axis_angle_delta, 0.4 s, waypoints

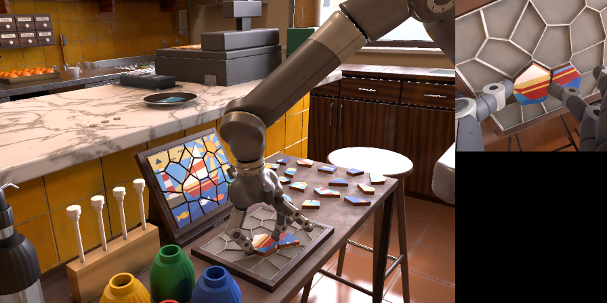R 432 414 42, -6 -14 -99, -38 -91 15, 49, tips 0 -38 176, 30 95 176, 0 35 178, -30 107 171. Base. Camera -15 1039 517, 62 -71 -33, -76 -65 -3

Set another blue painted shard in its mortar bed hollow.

position: 0.0 0.0 0.0; gripper: 5.7; thumb: 0.0 -0.4 0.0; index: 0.0 0.0 0.0; middle: 0.0 0.3 0.0; ring: 0.0 0.0 0.0
base: 0.0 0.0 0.0
